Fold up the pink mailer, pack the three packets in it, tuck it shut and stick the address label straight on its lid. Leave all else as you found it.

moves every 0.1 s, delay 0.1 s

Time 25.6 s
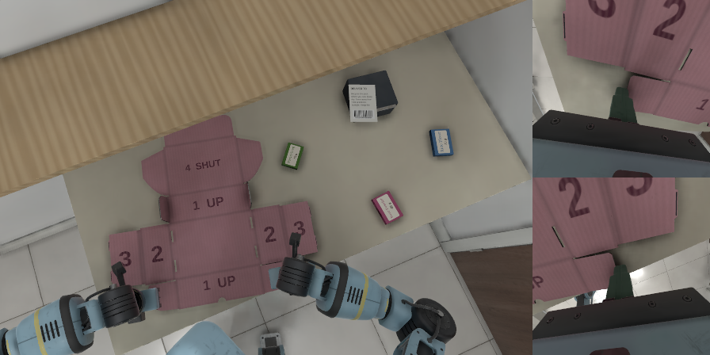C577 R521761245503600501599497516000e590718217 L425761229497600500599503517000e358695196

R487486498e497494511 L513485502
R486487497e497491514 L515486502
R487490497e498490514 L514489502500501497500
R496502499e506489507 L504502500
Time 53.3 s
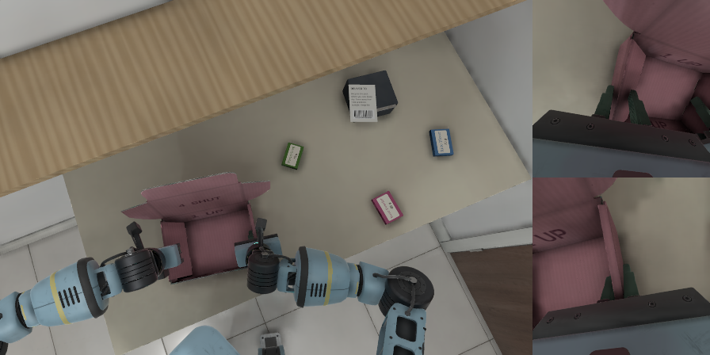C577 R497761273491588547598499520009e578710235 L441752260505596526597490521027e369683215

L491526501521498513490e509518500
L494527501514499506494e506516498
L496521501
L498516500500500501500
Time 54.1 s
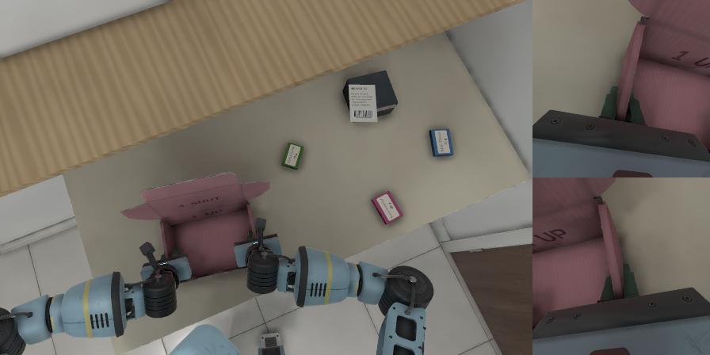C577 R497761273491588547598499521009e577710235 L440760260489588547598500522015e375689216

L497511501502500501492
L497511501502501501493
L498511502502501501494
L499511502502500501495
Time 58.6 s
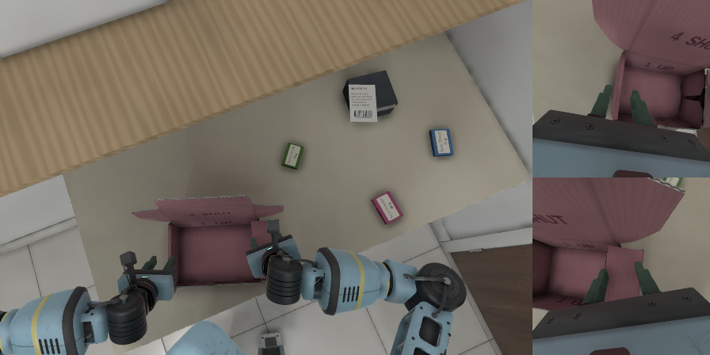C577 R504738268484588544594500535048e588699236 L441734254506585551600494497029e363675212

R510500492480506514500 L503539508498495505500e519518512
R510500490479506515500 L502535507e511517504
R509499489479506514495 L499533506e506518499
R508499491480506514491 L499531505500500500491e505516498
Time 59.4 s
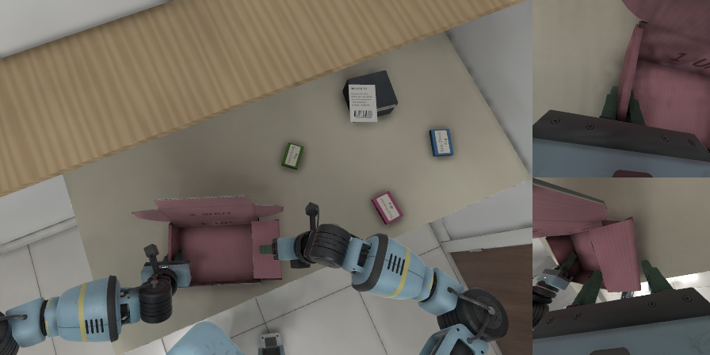C577 R511740260451587499587549504071e604696223 L442760259498586550600500503009e372688215

R498519500
R499507501
hold
hold
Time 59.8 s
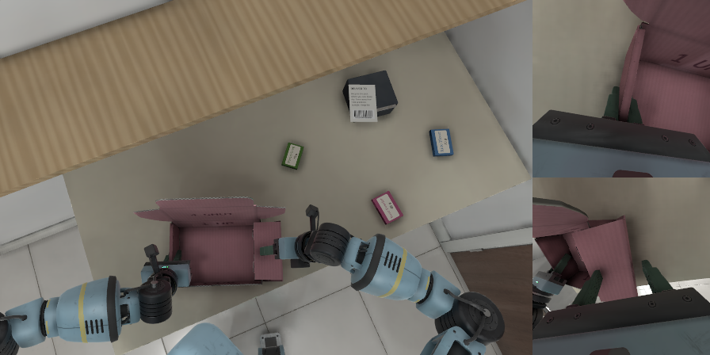C577 R510747260450587498587550503071e604698222 L442760259498586550600500503009e372688215

hold
hold
hold
R500500502
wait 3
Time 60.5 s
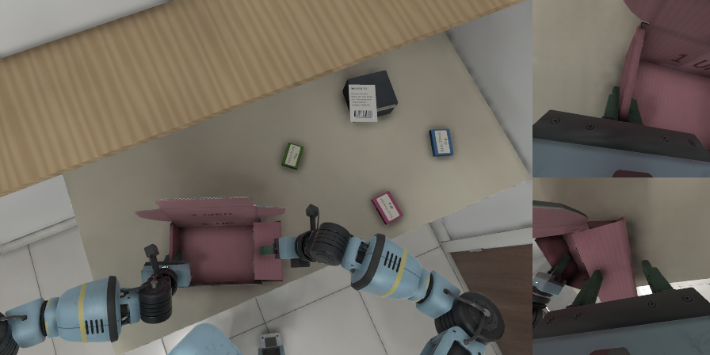C577 R511747260450587498587550503071e604698222 L442760259498586550600500503009e372688215

R490500500
R481500500500501499494
R478499500500501497500
R480499500501500494484
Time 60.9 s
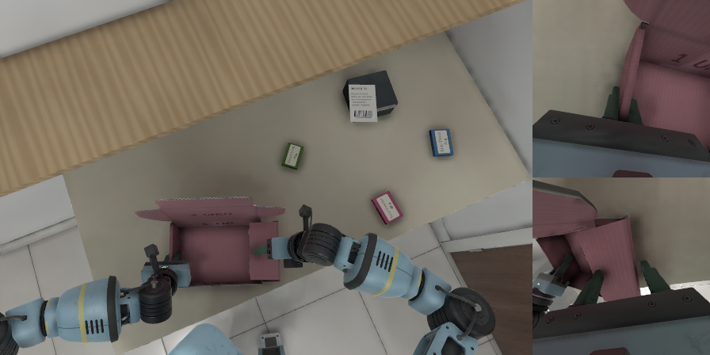C577 R506747260451587498587549503065e601700224 L442760259498586550600500503009e372688215

R481500500501500490500
R482501500500500487500
R489500501500500491500
R496500501e494498507
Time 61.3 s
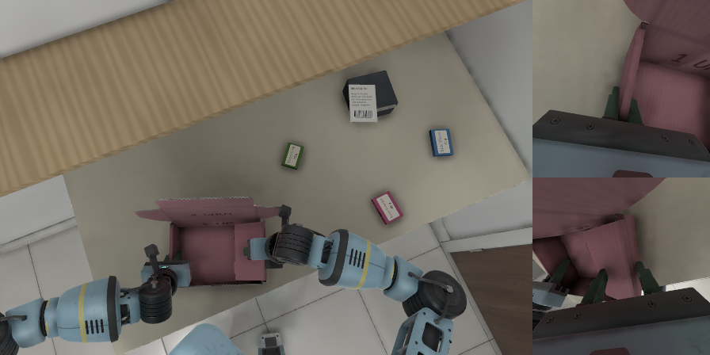C577 R498747260465594498594535503051e589703233 L442760259498586550600500503009e372688215

hold
hold
hold
R500508502509502491492
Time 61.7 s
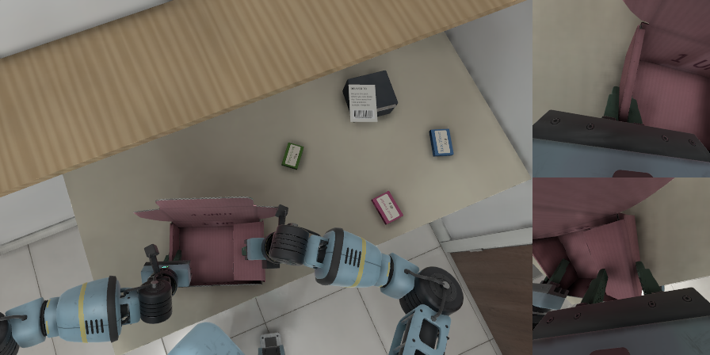C577 R498747260466594499594534503051e588702235 L442760259498586550600500503009e372688215

R502516504518504483476
R504520504523505482500
R504523505524504484490
R507524504525503489485
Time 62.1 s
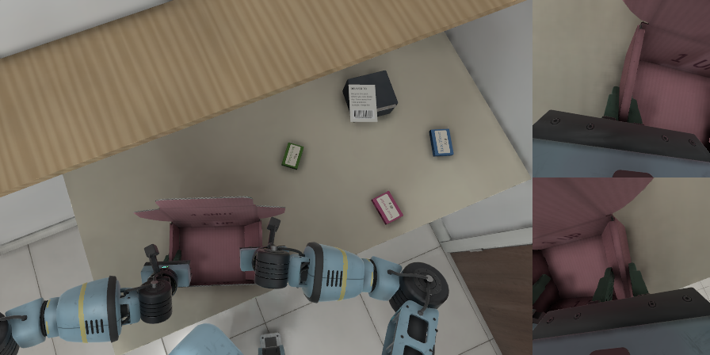C577 R500754261492595529600507504021e580706237 L442760259498586550600500503009e372688215

R507523503524501495493
R503521501514500498500e501510492
R501517501505500499500
R501512501
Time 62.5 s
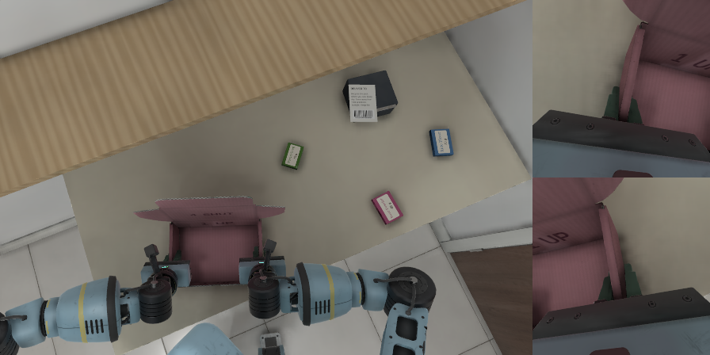C577 R502761262498587550600500504014e579710234 L442760259498586550600500503009e372688215

hold
R502511501
hold
R502510502502501499486
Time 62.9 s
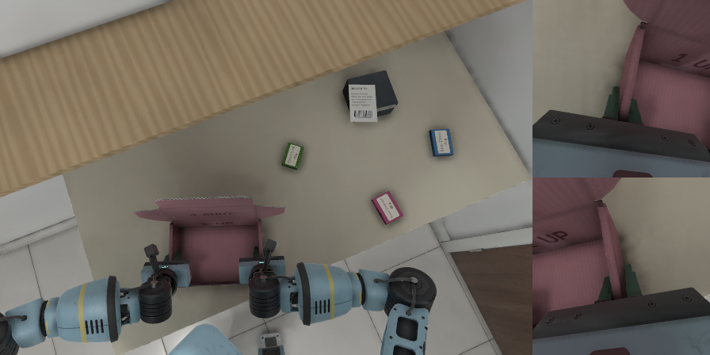C577 R502761262497587548600501504014e579710234 L442760259498586550600500503009e372688215

hold
R503510502
hold
hold
hold
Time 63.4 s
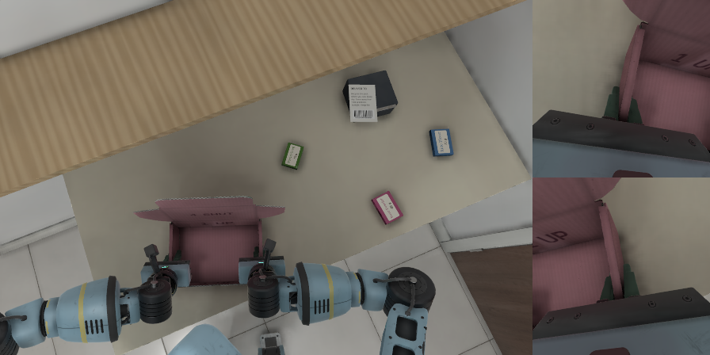C577 R502761262498588548600500504010e579710234 L442760259498586550600500503009e372688215

R503510502502500500510 L500509499499499500510
R503510502502500500504 L500509499499499500505
hold
hold
R503510502 L499507501
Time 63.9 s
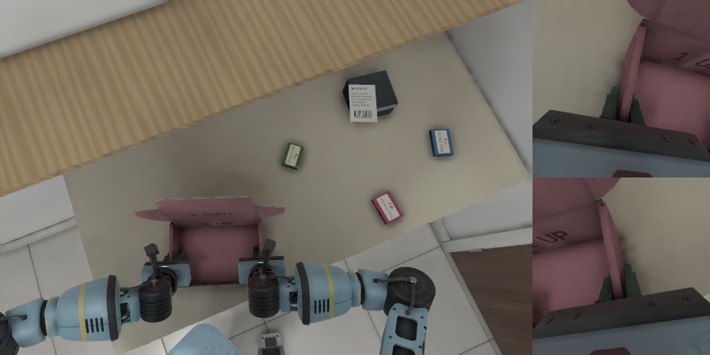C577 R501761262498588548600501504014e579710234 L442760259499588548600500503014e373688215

R503514502 L499511501
R503517502 L499516501
R503517502
R503517502 L499516501
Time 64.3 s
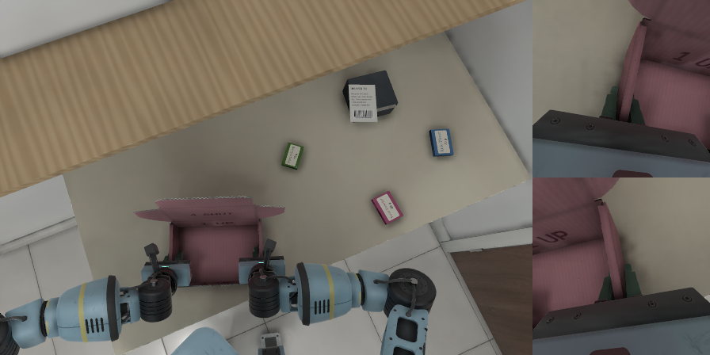C577 R501762262497588548600501504014e579710234 L442761258499588548600499503014e373688215

hold
hold
R503516503504500498518 L499515502504499501518
hold
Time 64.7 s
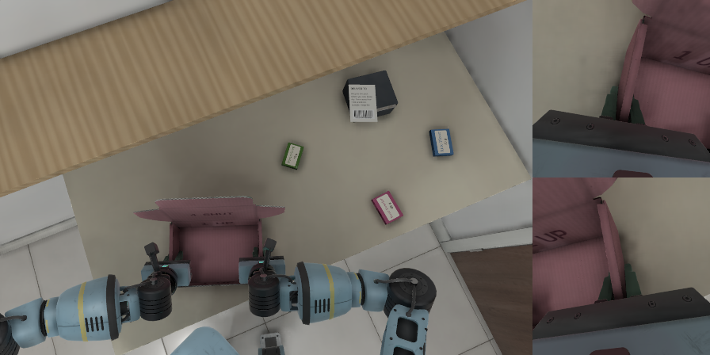C577 R501762262497588547600502504014e579710234 L442761258499588547600499503014e373688215

R503516503504500499500
hold
R503514503 L498513502
R504505503 L499505502
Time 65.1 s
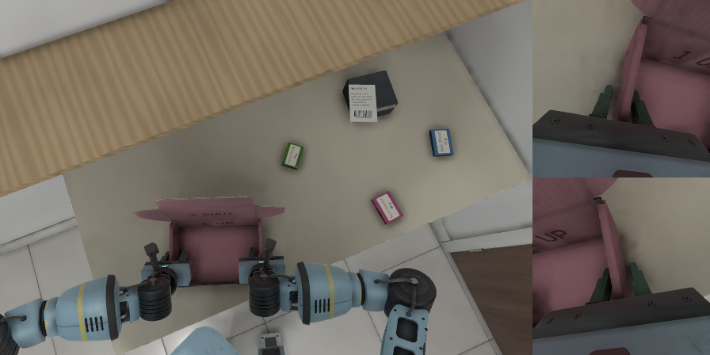C577 R501762262497588547600502504032e579710234 L443761258500588547600499503032e372688215

R504495503 L499495502
R504484503e501494504 L500485502e499493501
R502478502e501490506 L501478502e498488502
R501485500 L500485500
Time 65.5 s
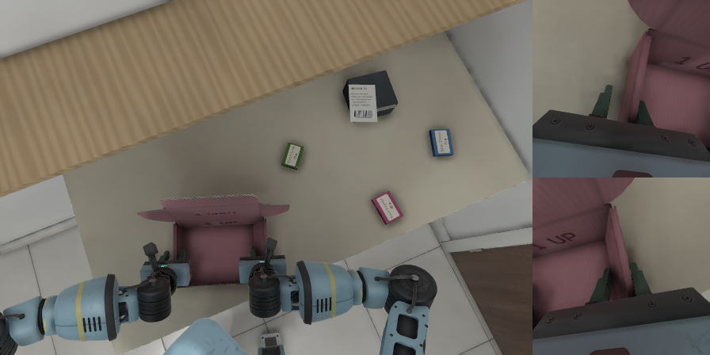C577 R502756262498587549600500504032e580708236 L443755259498587549600500504032e372686216

L499496500
hold
hold
hold
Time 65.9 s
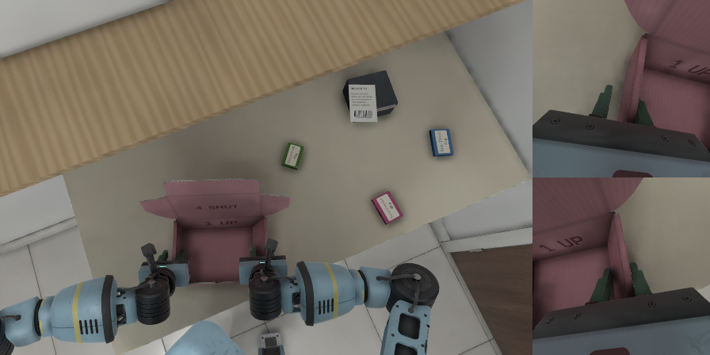C577 R502754262498587550600500504032e580708236 L443754259498587550600500504032e372685216

hold
R500502499
R500503499
hold
hold
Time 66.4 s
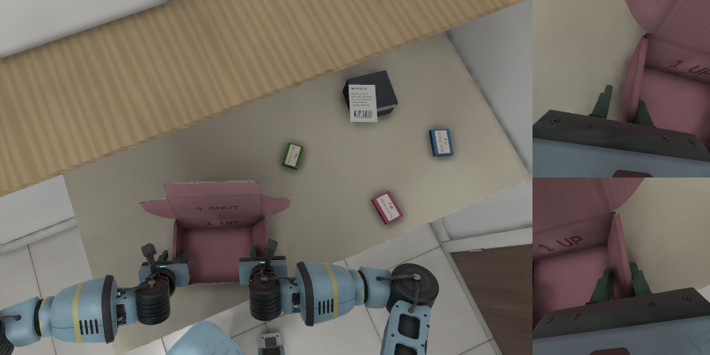C577 R502755262498587550600500504032e580708236 L442754259498587550600500504032e372685216

hold
R500507500500500500492
R500514500500500500480 L500499499
R500517499 L500484496
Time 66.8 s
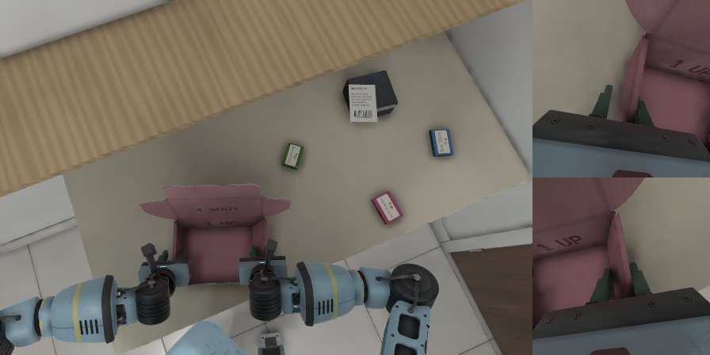C577 R502756262498587550600500504026e580708235 L442754259498587550600500504032e372685216

R499516498500500500488 L499467494500501500500
R500511499 L495462491500506500500e486475496
L489467489499512500500
L480478490499519501500
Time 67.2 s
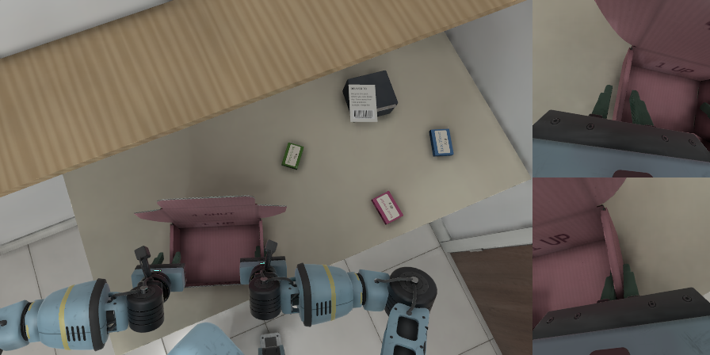C577 R502760262498586551600500503009e580710234 L441741255501587550600500498032e365676213

L474489489499526501500
L471496488499529501500
L470496488499529500500e468480454
L471496488499528500500e473478456
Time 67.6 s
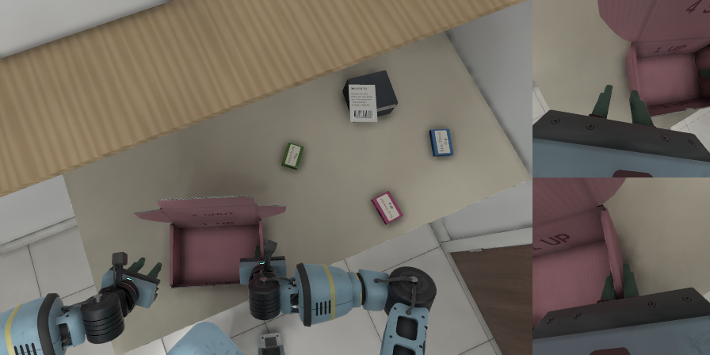C577 R502760262499586551600500503009e580710234 L432736251516587546594501466032e353670200

L472496488499528501500e480479461
L473497488499527501500e485485465
L474497488499526501500e488489469
L474497488499525501500e491493473
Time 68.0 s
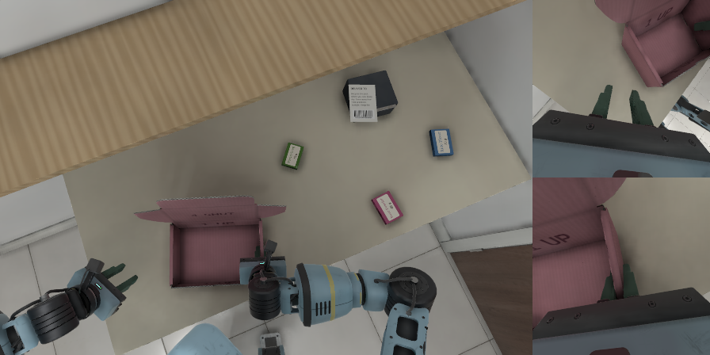C577 R502760262499586551600500503009e580710234 L419734245533588535573501431032e343661183

L475496488499525500500
L474496488499526500500
L472497486499527501500
L473496486500527500500
